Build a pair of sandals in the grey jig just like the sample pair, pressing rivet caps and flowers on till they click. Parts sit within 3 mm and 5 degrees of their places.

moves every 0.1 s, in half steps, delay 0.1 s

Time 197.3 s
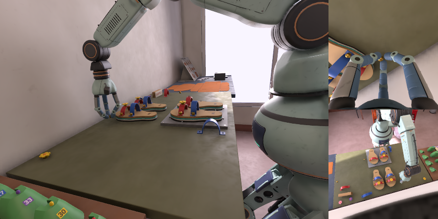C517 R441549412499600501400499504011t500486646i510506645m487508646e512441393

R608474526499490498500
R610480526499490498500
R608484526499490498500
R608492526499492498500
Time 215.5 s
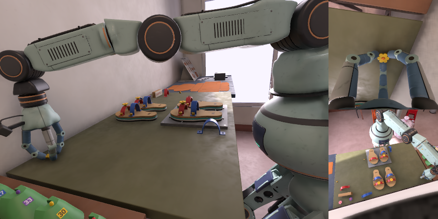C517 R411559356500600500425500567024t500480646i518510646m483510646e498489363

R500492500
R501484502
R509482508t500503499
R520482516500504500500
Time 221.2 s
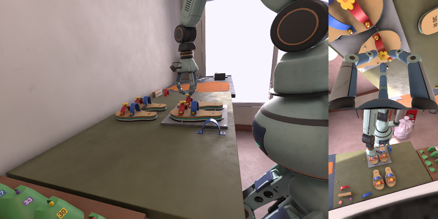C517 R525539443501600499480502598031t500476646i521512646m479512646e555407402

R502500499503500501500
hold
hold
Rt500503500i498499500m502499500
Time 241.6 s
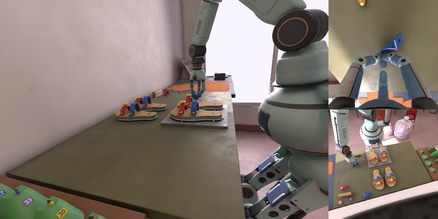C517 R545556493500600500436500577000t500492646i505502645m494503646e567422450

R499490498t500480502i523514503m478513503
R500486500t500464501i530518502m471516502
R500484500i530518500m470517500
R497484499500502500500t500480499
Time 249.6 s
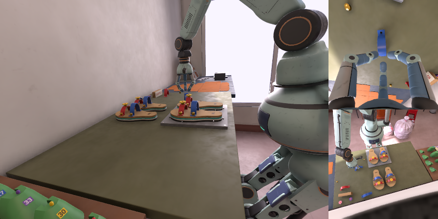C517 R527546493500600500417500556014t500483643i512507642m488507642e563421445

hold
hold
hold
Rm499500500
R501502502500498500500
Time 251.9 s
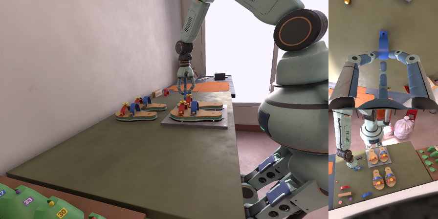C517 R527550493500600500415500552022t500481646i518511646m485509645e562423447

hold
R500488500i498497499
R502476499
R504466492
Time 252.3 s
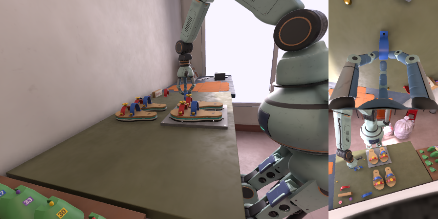C517 R527549493500600500415500552021t500481646i517511646m486508645e562423446

R504462482499502498500
R507456464499506498500
R510452448500510500500
R513452434500512500500
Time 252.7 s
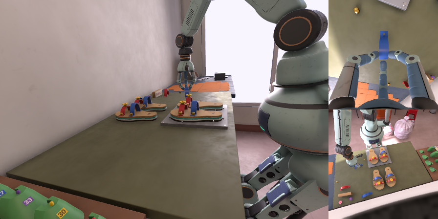C517 R528541489500600500416500554021t500481646i517511646m486508645e565417441

R515454427500512500500
R516458423500512500500
R516464425497514499500
R516472425497514499500
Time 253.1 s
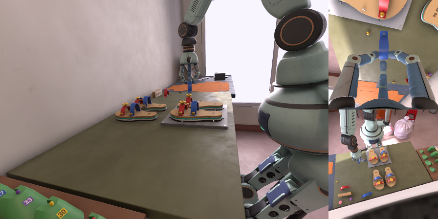C517 R532530471500600501422499562021t500481646i517511646m486508645e574405425

R516480423498512501500
R518494422500512500500
R516510425499514498500
R515526432497512499500
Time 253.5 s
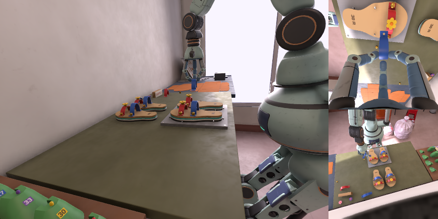C517 R536527454500600501429500570021t500481646i517511646m486508645e580400415

R512538443498510501500
R510542461498506501500
R506538475498504501500
R502522489
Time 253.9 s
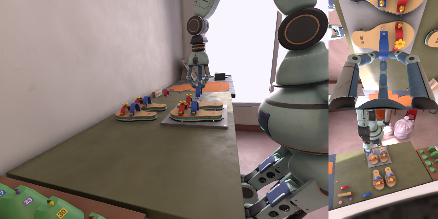C517 R538534444500600500433500574021t500481646i517511646m486508645e578401415

hold
hold
hold
R499508498500498500500
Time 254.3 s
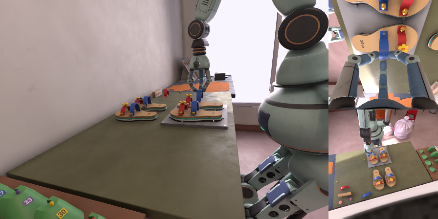C517 R539537442500600500434500575021t500481646i517511646m486508645e577401415

R499514496
R499514498499498498500
R500510500t500503499i499496499
R500508500
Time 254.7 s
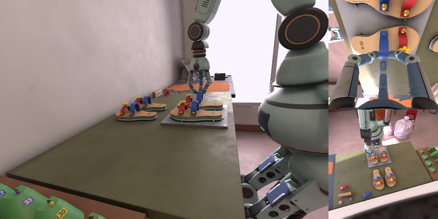C517 R539539442501600499433501574021t500481646i517511646m486508645e574403417

R500510500
R500510500
R500508500
hold
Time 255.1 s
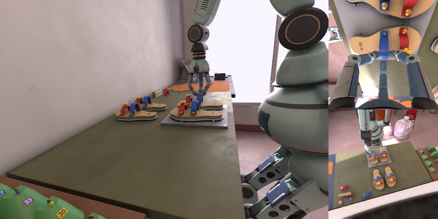C517 R539541442501600499433501574021t500481646i518511646m486508645e573403418

hold
hold
Rt500501500i499498500
R500498500t500501500i499500500
R500492500t500498500i502501500m498501500
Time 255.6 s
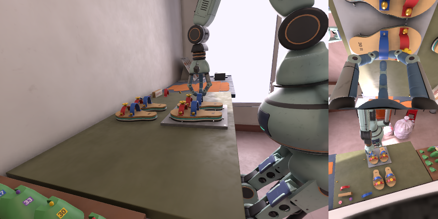C517 R539541442501600499433501574022t500481647i518511646m486508645e573403418

R500486500t500496500i503501500m497502500
R500482500m497502500
R500480500t500497500m497502501
R500486500i500499500m497502501
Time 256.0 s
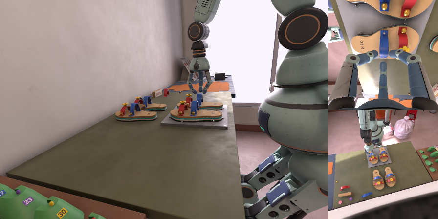C517 R539538442501600500433501574028t500477647i521512646m483510645e576402416

R500494500i500499500m497502501
Ri500500501
Ri500501500m498501501
R501500502t500503500i497499500m502499501
R504500511t500507497i492495496m507496497
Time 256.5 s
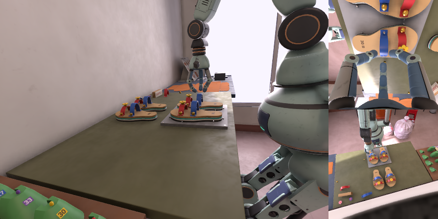C517 R539537442501600500433501574031t500477647i520512647m480512647e576401415

R507504527t500503500i497498500m502499500
R514522552501502502500t500508497i490494496m510494496
R519542574501504502500t500498501i502502501m498501501
R522556583502504499500t500498501i503502501m498501501
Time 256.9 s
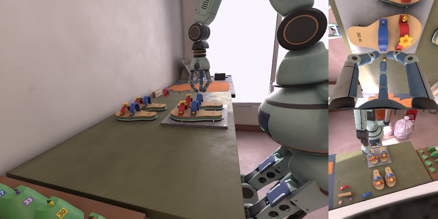C517 R541542453500600499434500575015t500484645i513507644m487508644e573405422

R522562581502504499500
R517560562
R510550537i501500501
R503530516
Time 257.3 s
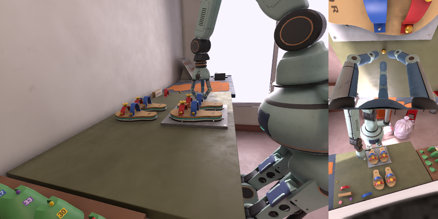C517 R545553466500600499435501576024t500480646i518510646m483510646e568412434

R501510504502502499500
hold
hold
hold
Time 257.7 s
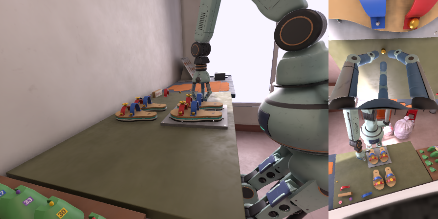C517 R545555467501600500436500577024t500480646i518510647m483510646e566414437

R500502500
R500506500
R500510500
R500510500
R500510500
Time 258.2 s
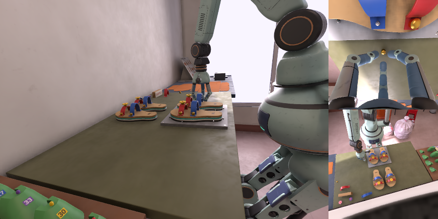C517 R545557467501600500436500577024t500480646i518510647m483510646e565415438

R500510500501500502500
R500508500
R500508500
R500510500
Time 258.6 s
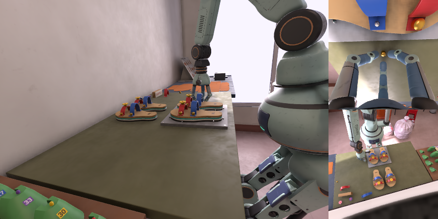C517 R545559467500600500436500577024t500480646i518510647m483510646e564416439

R500510500
R500500500
hold
hold
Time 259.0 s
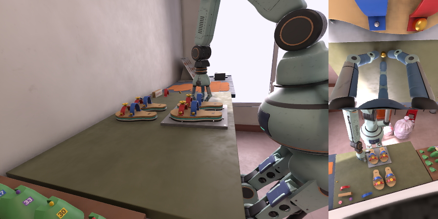C517 R545559467500600500436500577024t500480646i518510647m483510646e564417439

hold
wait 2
Rt500505500i496498500m503498500
hold
Rt500505500i495498500m503498500
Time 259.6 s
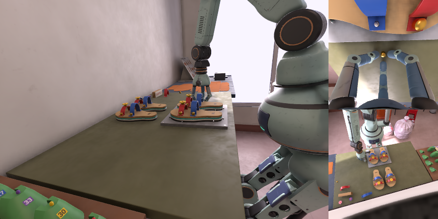C517 R545559467500600500436499577019t500483646i516509647m485509646e564417439

Rt500501500i498499499m501500500
Rt500502499i496498498m503498499
Rt500503499m503498499
hold
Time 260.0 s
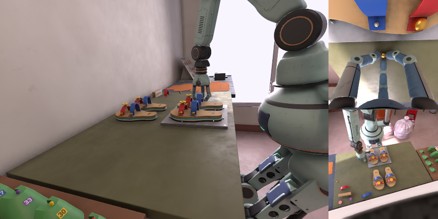C517 R545559467500600500436500577013t500485646i513508646m487507646e564417439

hold
Ri498497499
hold
hold
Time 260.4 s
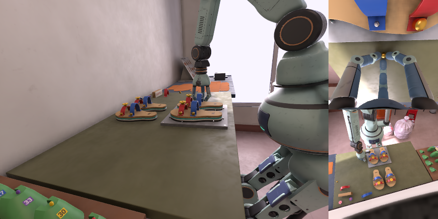C517 R545559467500600500436500577012t500486646i512508646m489506645e564417439

R500488500
R499474498
R497466486
R494462470499498498500
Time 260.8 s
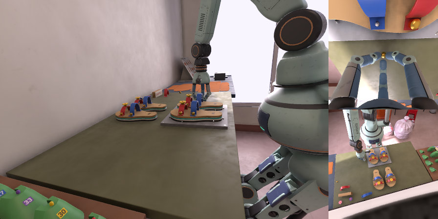C517 R545555466500600500436500577012t500486646i512508646m489506645e566414436

R488462447
R484466429498496501500
R488474439
R492484458
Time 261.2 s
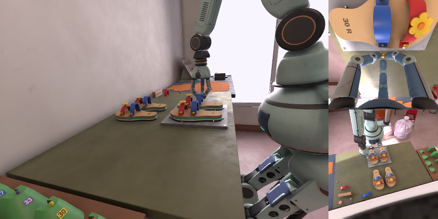C517 R542548454500600500434500575012t500486646i512508646m489506645e569409428

R495494480
hold
hold
hold
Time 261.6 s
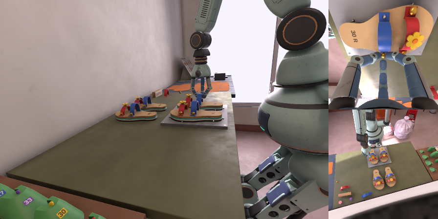C517 R542547450500600500434500575012t500486646i512508646m489506645e570407424

R498504501
R496508501
R498510501
R500508500
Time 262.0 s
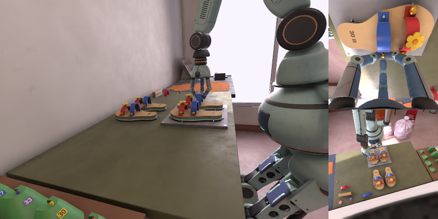C517 R541548451500600500434500575012t500486646i512508646m489506645e569408425

R500508500
R500506500
R500504500
hold
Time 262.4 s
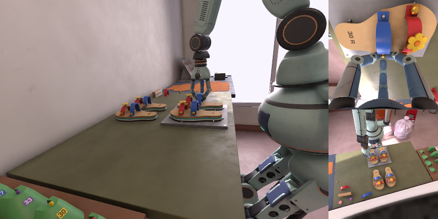C517 R541549451500600500434500575012t500486646i513508646m489506645e568408426

hold
Ri499498500
R500498500t500501500i500499500
R500494500t500499500i501500500m499501500
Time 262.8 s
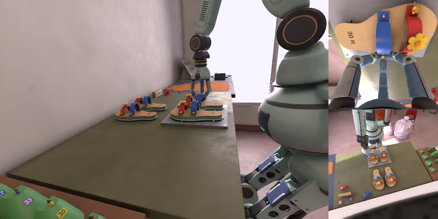C517 R541549451500600500434500575012t500486646i513508646m489506645e568408426

R500490500t500496500i502502499m497502500
R498486501i503502500
R494486500
R489490499t500498500m498501501
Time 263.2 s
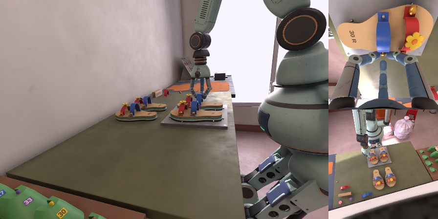C517 R541547451500600500434500575019t500482646i516510646m486508645e570407424

R489494499t500498500m498501501
R494498500m498501501
Ri501500500
Rm498501500
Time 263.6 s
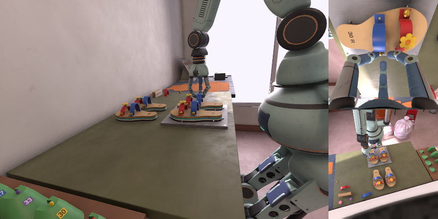C517 R539546451500600500434500575022t500480646i517510646m484509646e569407424

hold
Rt500504500i497498500m504498500
Rm503498500
Rt500504500i496498500m503498500
Rt500504500i496498500m504498500
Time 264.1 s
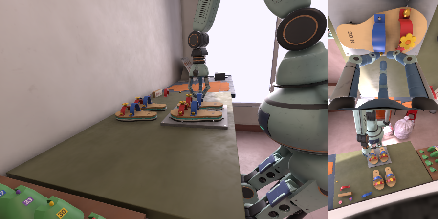C517 R539546451500600500434500575016t500484646i514508646m486508646e569407424

Rt500504500i496498500
Rt500504500i496497500m504498500
Rt500505500i496497500m504498500
Rt500504500i496497500m504498500
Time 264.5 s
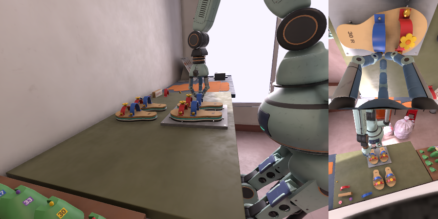C517 R539546451500600500434500575006t500489646i510506647m490506646e569407424

Rt500505500i496498500m504498500
Rt500505500i496498500m504497500
Ri496498500m504497500
R500508500t500503498i495497497m505497497
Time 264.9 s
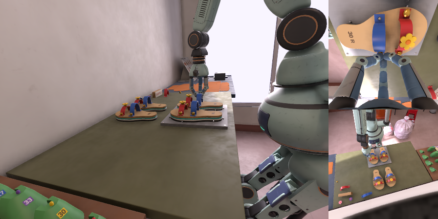C517 R539546451500600500434500575000t500493647i507505648m493504648e569407424

R502514499t500505497i493496496m506496496
R501518497m506496496
R503522497t500507497i490494494m510494494
Rt500509496i487491492m513492492
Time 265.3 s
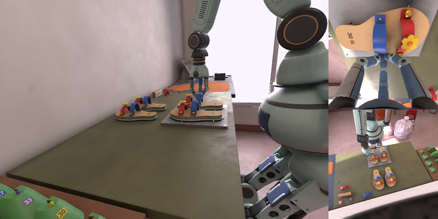C517 R540547450500600500434500575000t500496645i506505647m494505647e568407424

R500518500m513491492
Rt500506497i488491492m512491492
hold
R499514503i488492493m511492493
R498502505t500499499i494495495m506495495
R496490508502498499500t500489501i505502498m495502498
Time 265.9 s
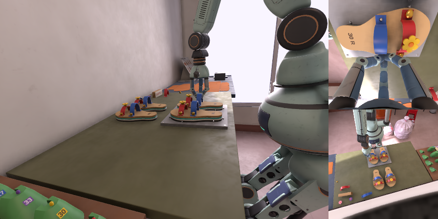C517 R539547450500600500434500575000t500495645i506505647m494505647e569407424

R495482516502490499500t500484501i512507500m488507500
R495480527500480500500t500486501i512508501m488508501
R490486552500462500500m491505502
R485494575500444500500i504502501
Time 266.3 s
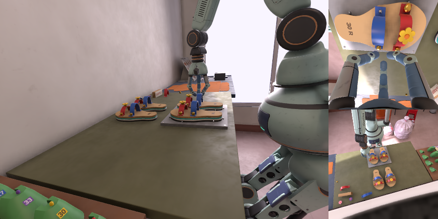C517 R538544455500600500426500567023t500480646i516511647m484511646e570407424

R482500595500430500500i501500500
R479504606500420500500t500500501
R479508613502414499500t500501501
R479510613502414499500i500499500m500499500
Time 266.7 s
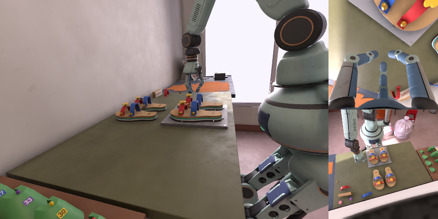C517 R533544480500600499400500510027t500478647i518511647m482511647e566414437

R479512611502414499500
R479516611503414501500
R479518613501414502500
R479518611500416500500m501500500
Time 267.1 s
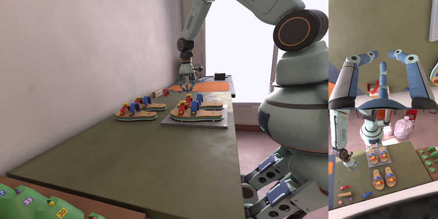C517 R529547504500600499415500448026t500479647i518511647m482511647e563426451

R479518613502414499500
R479518611503414501500
R479518611503416501500
R478518609503416501500
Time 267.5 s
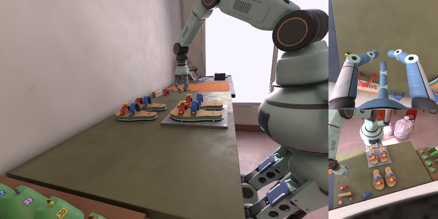C517 R524551529501600499464500407025t500479647i518511647m482511647e561444465

R479518600503422501500
R483516586503434501500
R489512561501454502500
R493510534501472502500
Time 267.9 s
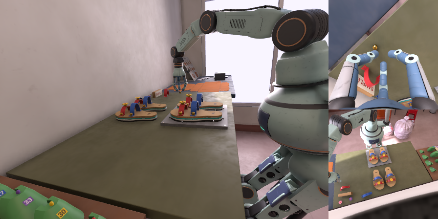C517 R521554548501600499512499401025t500479647i518511647m482511647e562467476

R494504515503486501500
hold
R498500501
hold
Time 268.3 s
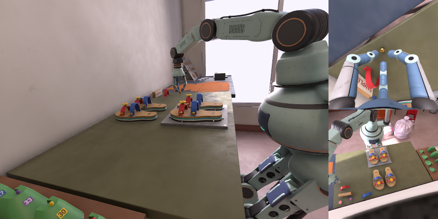C517 R520555550500600500518500402025t500479647i518511647m482511647e562471477

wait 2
R501504502
R502508506
R501510504
R501510502
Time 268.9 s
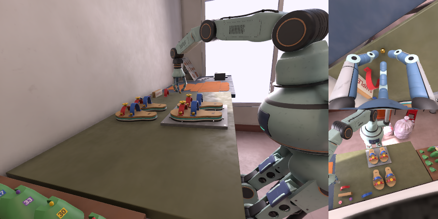C517 R520556550500600500518500402025t500479647i518511647m482511647e562473477

R498510501
R500510500
R500510500
R500510500
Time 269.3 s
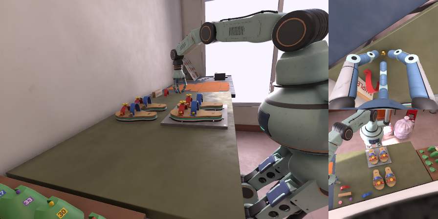C517 R520558550500600500518500402025t500479647i518511647m482511647e562474477

R500510500
R500508500
R500500500
hold
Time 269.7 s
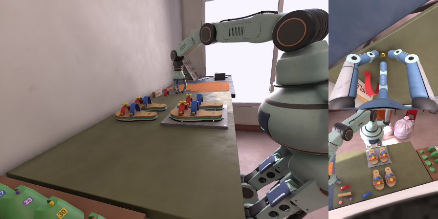C517 R520559550500600500518500402025t500479647i518510647m482510647e562475477

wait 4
Rt500505500i495497500m505497500
hold
Rt500506500i495497500
Rt500503499i496498498m504497498
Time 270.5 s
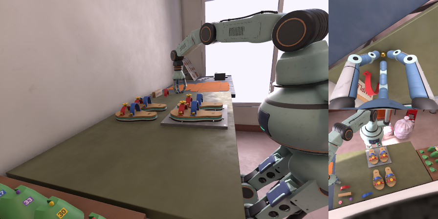C517 R520559550500600500518500402019t500483647i515509647m485509647e562475477

Rt500504499i496498498m504497498
Ri496497498m504497498
Rt500503499
Ri498497499
